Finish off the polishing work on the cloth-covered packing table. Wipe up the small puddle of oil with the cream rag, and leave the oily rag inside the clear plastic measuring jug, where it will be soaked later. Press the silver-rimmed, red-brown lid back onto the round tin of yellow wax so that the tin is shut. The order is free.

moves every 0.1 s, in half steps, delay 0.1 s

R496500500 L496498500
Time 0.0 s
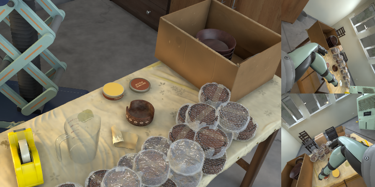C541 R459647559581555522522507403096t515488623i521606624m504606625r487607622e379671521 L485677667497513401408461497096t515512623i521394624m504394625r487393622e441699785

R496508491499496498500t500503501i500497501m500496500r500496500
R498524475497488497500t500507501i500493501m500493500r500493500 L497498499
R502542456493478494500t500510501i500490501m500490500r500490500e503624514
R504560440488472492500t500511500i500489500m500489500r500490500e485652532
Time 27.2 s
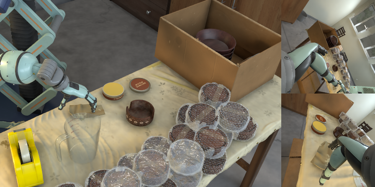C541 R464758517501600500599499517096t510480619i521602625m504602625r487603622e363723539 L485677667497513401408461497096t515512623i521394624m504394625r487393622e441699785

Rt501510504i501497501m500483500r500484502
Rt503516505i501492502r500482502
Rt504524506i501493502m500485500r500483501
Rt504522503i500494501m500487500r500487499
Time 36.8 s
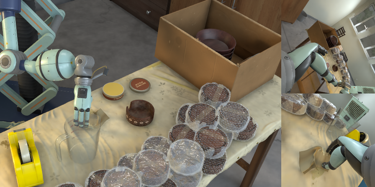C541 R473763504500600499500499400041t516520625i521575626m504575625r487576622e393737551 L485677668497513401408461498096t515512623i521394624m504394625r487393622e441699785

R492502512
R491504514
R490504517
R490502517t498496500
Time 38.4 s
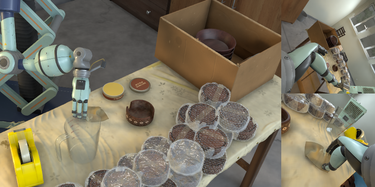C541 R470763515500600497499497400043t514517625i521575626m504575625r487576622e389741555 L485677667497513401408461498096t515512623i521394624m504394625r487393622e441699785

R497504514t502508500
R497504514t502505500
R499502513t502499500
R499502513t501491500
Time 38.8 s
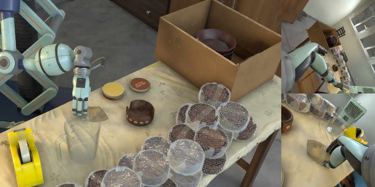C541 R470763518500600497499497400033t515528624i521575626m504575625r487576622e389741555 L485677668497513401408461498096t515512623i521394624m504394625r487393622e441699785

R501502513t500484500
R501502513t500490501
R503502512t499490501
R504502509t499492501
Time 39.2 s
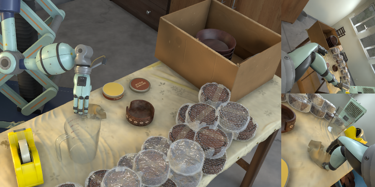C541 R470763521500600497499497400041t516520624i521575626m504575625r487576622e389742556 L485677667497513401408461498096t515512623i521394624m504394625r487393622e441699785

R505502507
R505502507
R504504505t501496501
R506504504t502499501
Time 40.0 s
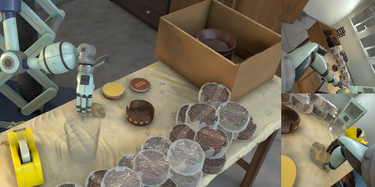C541 R473763522500600498500498400042t513519625i521575626m504575625r487576622e392742557 L485677668497513401408461498096t515512623i521394624m504394625r487393622e441700785

R508504503t507507498
R507502501t505503498
R504500500t501497500
R503500501t498494502
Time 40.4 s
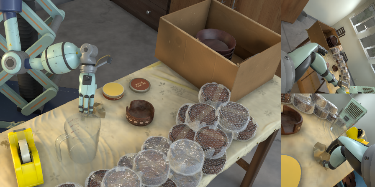C541 R475763523500600498500498400034t519526623i521575626m504575625r487576622e394742557 L485677667497513401408461498096t515512623i521394624m504394625r487393622e441700785

hold
hold
Rt498495501
hold
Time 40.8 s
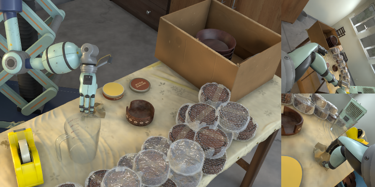C541 R476763523500600497499497400036t518524624i521575626m504575625r487576622e395742558 L485677667497513401408461498096t515512623i521394624m504394625r487393622e441699785

R495502498
R493502494500498500500
R493502492
R492502490
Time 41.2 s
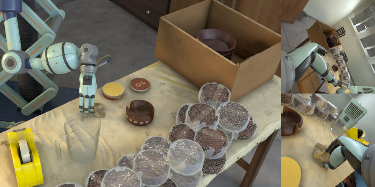C541 R475763522500600497500497400039t518521624i521575626m504575625r487576622e394742557 L485677668497513401408461498096t515512623i521394624m504394625r487393622e441699785

R492504490501498502500
R492504490
R490504491500498500500
R490504491500498500500
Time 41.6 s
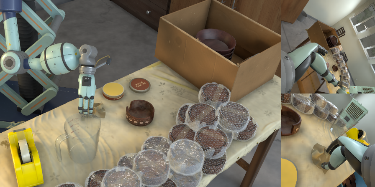C541 R475763521500600498501498400043t518518625i521575626m504575625r487576622e394741556 L485677668497512401408461498096t515512623i521394624m504394625r487393622e441699785

R492504490
R492504490500498500500
R490504491
R488504492
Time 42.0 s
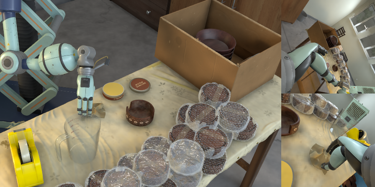C541 R474763519500600499502499400044t518516625i521575626m504575625r487576622e392741556 L485677668497512401408461498096t515512623i521394624m504394625r487393622e441699785

R488504492
R488504492
R487504494
R487504494
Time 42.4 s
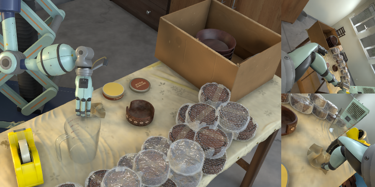C541 R472763518501600499502499400044t518516625i521575626m504575625r487576622e391741555 L485677668497512401408461498096t515512623i521394624m504394625r487393622e441699785

R487504494
R485502495
R485504495
R486504497
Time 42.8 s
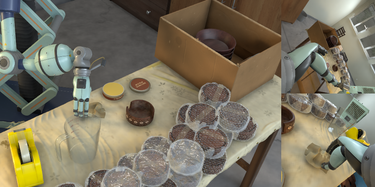C541 R470763517501600499502499400043t518518625i521575626m504575625r487576622e389741555 L485677668497513401408461498096t515512623i521394624m504394625r487393622e441700785

R486504497501498502500
R486504497
R486502497
R487502499e505496496
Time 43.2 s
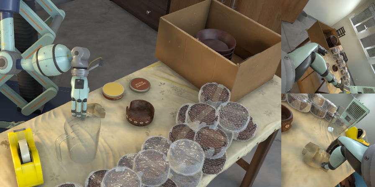C541 R468763517500600499503499400042t518518625i521575626m504575625r487576622e387741555 L485677668497513401408461498096t515512623i521394624m504394625r487393622e441699785

R487502499
R487502499
R487502499
R485502500
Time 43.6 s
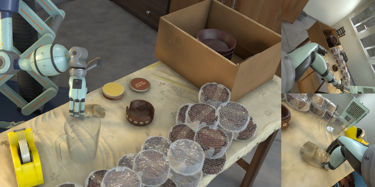C541 R466763517500600499503499400042t518519625i521575626m504575625r487576622e385741554 L485677668497513401408461498096t515512623i521394624m504394625r487393622e441699785

R486502502
R486502502
R486502502
R485502500
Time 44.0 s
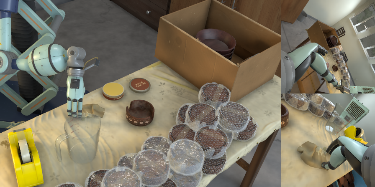C541 R464763517500600499503499400041t518520625i521575626m504575625r487576622e383741554 L485677668497513401408461498096t515512623i521394624m504394625r487393622e441699785

R487502501
R487502501
hold
hold
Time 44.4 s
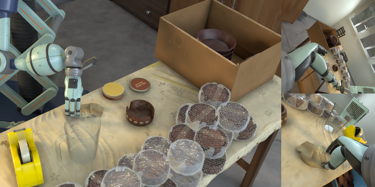C541 R462763517500600499503499400041t518520625i521575626m504575625r487576622e381741555 L485677668497513401408461498096t515512623i521394624m504394625r487393622e441699785

hold
R496492500500492500500t496496500i500502500m500503501r500502500
R496480500500484500500t496492500i500505500m500506501r500505500
R498470501500476500500m500505500
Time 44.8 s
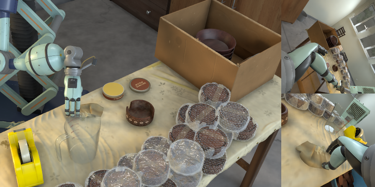C541 R462762517500600499507499400043t516518625i521576626m504576625r487577622e380741554 L485677667497513401408461498096t515512623i521394624m504394625r487393622e441699785

R500468500500468500500t500496500
R504476499500464500500
R506490500500462500500t501501500
R508496499500462500500e492482480
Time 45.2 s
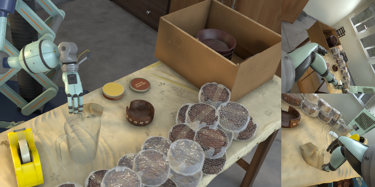C541 R463757517500600499530499405053t515513625i521580626m504580625r487581622e376738551 L485677667497513401408461498096t515512623i521394624m504394625r487393622e441699785

R508498499502462499500e492480480
R508498499502462499500
R508500499500462500500
R508500499499462498500
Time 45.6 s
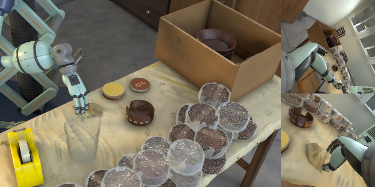C541 R466757517500600499556499417052t515514625i521580626m504580625r487581622e371734547 L485677667497513401408461498096t515512623i521394624m504394625r487393622e441699785

R508498499501464497500
R508498499502464499500
R508498499500462500500
R509500501500462500500
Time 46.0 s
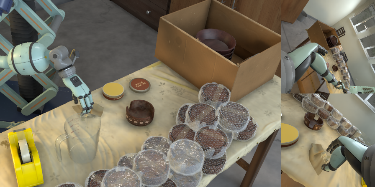C541 R468756516501600499577499436052t515514625i521580626m504580625r487581622e367730544 L485677667497513401408461498096t515512623i521394624m504394625r487393622e441699785

R508500499502464499500
R508498499502464499500
R508498499500462500500
R508500499500462500500
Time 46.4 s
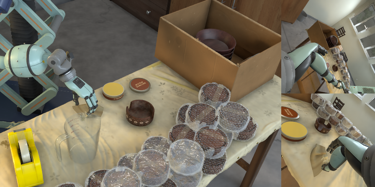C541 R471756516501600499592499460052t515514625i521580626m504580625r487581622e366726541 L485677667497513401408461498096t515512623i521394624m504394625r487393622e441699785

R508500499502462499500
R509500501502462499500
R509498501500462500500
R508498499500464500500
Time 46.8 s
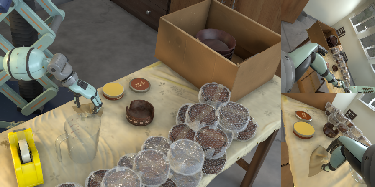C541 R473757516501600500599499488052t515514625i521580626m504580625r487581622e367721537 L485677667497513401408461497096t515512623i521394624m504394625r487393622e441699785

R508498499502464499500
R506502500502468499500
R504506500500472500500
R501516502500480500500
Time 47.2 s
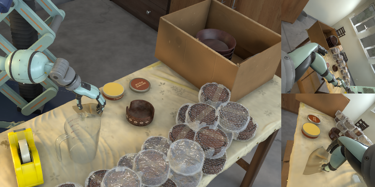C541 R476757516501600500599499513052t515514625i521580626m504580625r487581622e371717534 L485677667497513401408461497096t515512623i521394624m504394625r487393622e441699785

R498522501500488500500
R496528501500492500500
R496526501500492500500
R496516501
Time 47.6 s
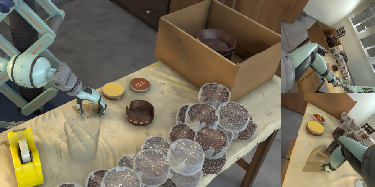C541 R476762516500600500597500522052t515514625i521580626m504580625r487581622e374717534 L485677667497513401408461497096t515512623i521394624m504394625r487393622e441699785

hold
hold
hold
Rt497485500i500513500m500516501r500516500
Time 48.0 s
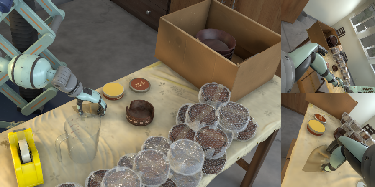C541 R476763515501600500597499524052t516513625i521580626m504580625r487581622e374718534 L485677668497512401408461498096t515512623i521394624m504394625r487393622e441699785

Rt496484500i499512500m500517501
Rt496484500i499511500m500517500r500515499
Rt497487498i500507500m500513500r500508500
Ri500506500
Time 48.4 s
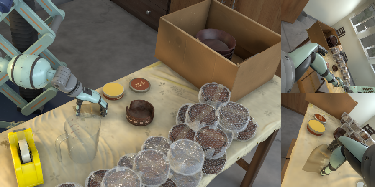C541 R476763515501600500597499524080t512497625i521592626m504592625r487597621e374718534 L485677668497513401408461498096t515512623i521394624m504394625r487393622e441699785

Ri500506500
hold
hold
hold
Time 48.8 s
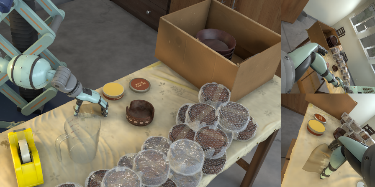C541 R476763515501600500597499524092t511491623i521599626m504596625r487601622e374718534 L485677668497513401408461498096t515512623i521394624m504394625r487393622e441699785

R496504500502500499500
R496504495
R497504493500500500500
R497504493
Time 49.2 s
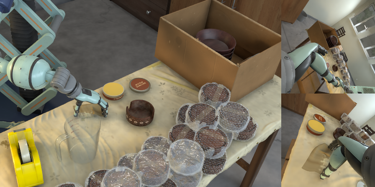C541 R476763515503600501597497524093t511491623i521599626m505598625r487601622e374718534 L485677668497513401408461498096t515512623i521394624m504394625r487393622e441699785

R497502493
R497502493
R499502492
R498502490
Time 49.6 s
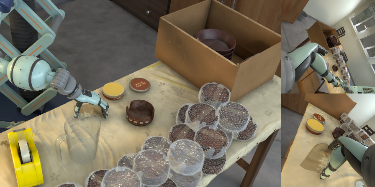C541 R477763513503600500597497524094t511491623i521599626m505600625r487601622e375718534 L485677668497513401408461498096t515512623i521394624m504394625r487393622e441699785

R496502491
R497502493
R497502493
R499502492
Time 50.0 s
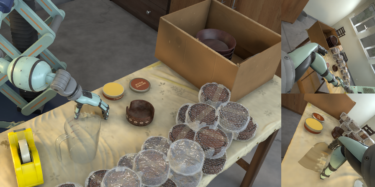C541 R477763511503600500597497524094t511491623i521599626m505600625r487601622e376718534 L485677668497513401408461498096t515512623i521394624m504394625r487393622e441699785

R500502494
R500502494
R500502496
R500502496
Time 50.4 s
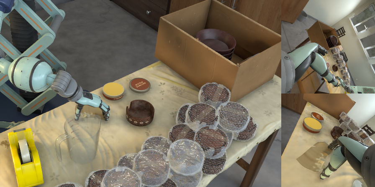C541 R478763510503600500597497524094t511491623i521599626m505600625r487601622e377717533 L485677668497513401408461498096t515512623i521394624m504394625r487393622e441699785

R500502496
R502502495
R503504497
R501504497
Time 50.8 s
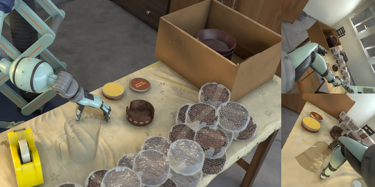C541 R479763509503600500597497524094t511491623i521599626m505599625r487601622e379717533 L485677668497513401408461498096t515512623i521394624m504394625r487393622e441699785

hold
hold
hold
R496490501t504506501i500498500m499496500r500498500
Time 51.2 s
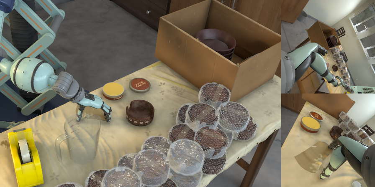C541 R480763509503600500597497524093t511491623i521599626m505598625r487601622e379717533 L485677668497513401408461498096t515512623i521394624m504394625r487393622e441699785

R496478501t504509501i500494500m499493500r500494500
R496474501t504512501i500491500m499489500r500491500
R494480507500504500500t502511500i500490499m500489500r500489500
R492488507t501511500i500490499m500488500r500489500
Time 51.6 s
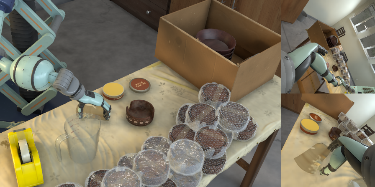C541 R480759509502600500597498523075t515501625i521591626m504590625r487594622e379716532 L485677667497513401408461498096t515512623i521394624m504394625r487393622e441699785

R492496507501504502500t500511500i500490500m500489500r500489500
R492498507501504502500t500511500i501490500m500489500r500489500
R493498509500504500500t500511500i501489500m500495500r500489500
R493498509500504500500t500509500i500495500m500495500r500495500
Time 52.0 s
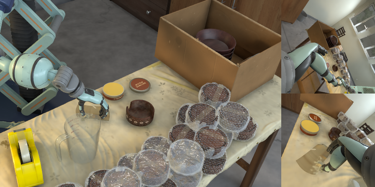C541 R479759510501600500598499521049t515514625i521579625m504576625r487580622e378716532 L485677667497513401408461498096t515512623i521394624m504394625r487393622e441699785

R492498507500504500500t500502500i500495500m500496500r500495500
R492498507500504500500t500503500r500497500
R495498509500504500500t500504499i500496500m500499500
R495498509500504500500t501516497i500491499m500497499
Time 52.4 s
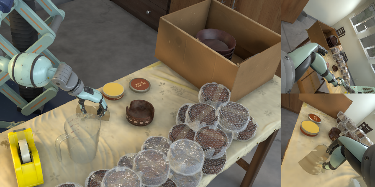C541 R478758512501600500598499518038t515520625i521573625m504572625r487574622e376716533 L485677667497513401408461498096t515512623i521394624m504394625r487393622e441699785

R492500507500504500500t500501500i500499500m500500501
R492502507500504500500i500502500m500500501
R494506507500504500500m500501500
R496512506
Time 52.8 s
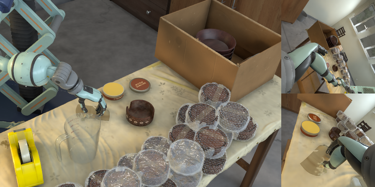C541 R478759513501600500599499515033t515524624i521571625m504572626r487573622e375716533 L485677667497513401408461498096t515512623i521394624m504394625r487393622e441699785

R495516504
R494518502
R496518500
R496512501
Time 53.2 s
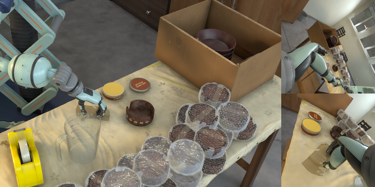C541 R478763514501600500599499514035t515522624i521572625m504572625r487573622e374718534 L485677667497513401408461498096t515512623i521394624m504394625r487393622e441699785

hold
hold
R496504500
hold
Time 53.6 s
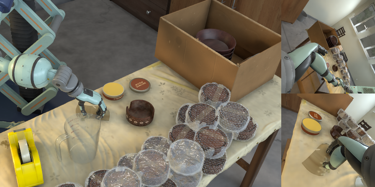C541 R478763514501600500599499514036t515521624i521572625m504572625r487573622e375718534 L485677668497513401408461498096t515512623i521394624m504394625r487393622e441699785

R494504496
R495504493
R494504490t499500500
R496504489
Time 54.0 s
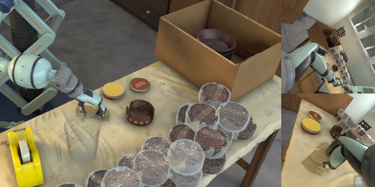C541 R478763513501600500599499514035t517522624i521572625m504572625r487573622e375718534 L485677668497512401408461498096t515512623i521394624m504394625r487393622e441699785

R496504489
R494504490t497499500
R493504488t496499501i500500501
R493504488
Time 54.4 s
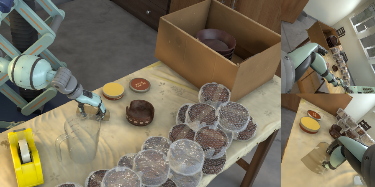C541 R477763511501600500599499514035t517523624i521572625m504572625r487573622e375718534 L485677668497512401408461498096t515512623i521394624m504394625r487393622e441699785

R492504490t496499500
R492506490i499500500
R489506489t497498500i499499500
R487506490t498498500
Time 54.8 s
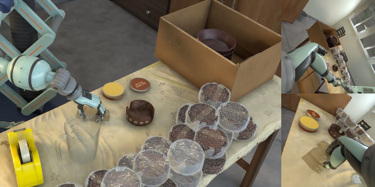C541 R477763509501600500599499514035t514522624i521572626m504572625r487573622e375717533 L485677668497512401408461498096t515512623i521394624m504394625r487393622e441699785

R487506490501502502500t499498500
R486506491
R484506493t500498500i499497499
R485506495t501500500
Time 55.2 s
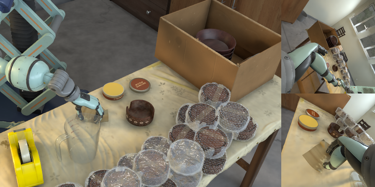C541 R475763507501600500599499513037t513521624i521574626m504572625r487573622e375717533 L485677668497512401408461498096t515512623i521394624m504394625r487393622e441699785

R485506495t502501500
R483506494i500497499
R483504496t501499500i500497499
R483504496t501498500
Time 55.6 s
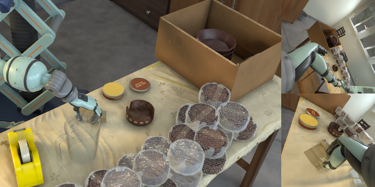C541 R474763506501600500599499513033t515524624i520572625m504572625r487573622e373717533 L485677668497512401408461498096t515512623i521394624m504394625r487393622e441699785

R485504495
R485504495t500496501i501499500
R483504496m500500501
R483504496t499495501
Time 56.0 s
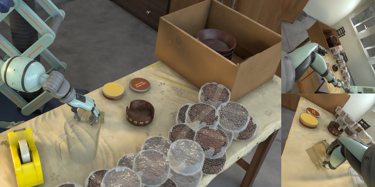C541 R472763505501600500599499513032t516524624i521570625m504572625r487573622e372717534 L485677668497513401408461498096t515512623i521394624m504394625r487393622e441699785

R484504498
R486504497t499495500
R488504498i500500501
Rt498497501i500501501
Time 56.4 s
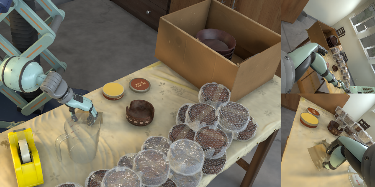C541 R470763504501600500599499513036t516521624i521570625m504573626r487573622e370717534 L485677668497513401408461498096t515512623i521394624m504394625r487393622e441699785

hold
R494506500t499501500m499498500
R494506500501502502500t500503500i500497500m500497500r500497500
R495504504500514500500t500507500i500494500m500494500r500494500
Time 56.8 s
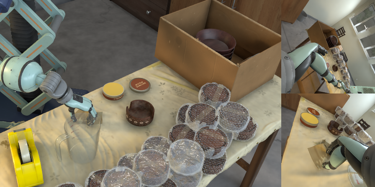C541 R470763504501600500599499513037t515520625i521571626m504572626r487573622e370717534 L485677668497512401408461498096t515512623i521394624m504394625r487393622e441699785

R496504506500526500500t500507500
R495504509499532498500t500508499i500493499m500494499r500494500
R495504509500530496500t501508499i500493499m500494499r500494500
R495502509500518496500i500493500m500494500r500494500
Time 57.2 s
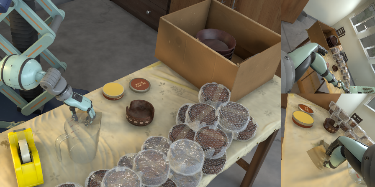C541 R469763505502600499600498495025t513526625i521565626m504566625r487566622e368718535 L485677668497513401408461498096t515512623i521394624m504394625r487393622e441699785

Rt502505500m500495500r500494499
R496502501502502499500t502504500i500495500m500495500r500494499
Rt501505500i500493500m500494500r500494500
Rt501505500i500493499r500495500
